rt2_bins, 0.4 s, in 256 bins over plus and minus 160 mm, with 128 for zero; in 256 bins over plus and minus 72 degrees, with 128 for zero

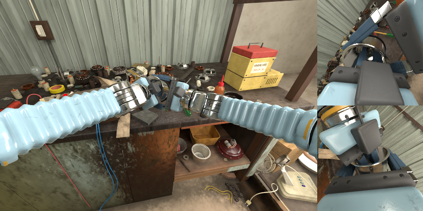R 506 -78 174, 67 74 -3, 38 -31 87, 88. L 526 -99 158, 77 -54 -35, -59 -36 -72, 21. Camera 59 -17 416, 81 -15 -57, -18 -98 0

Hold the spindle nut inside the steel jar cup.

0 128 128 128 128 128 128 41 131 126 126 130 137 121 225
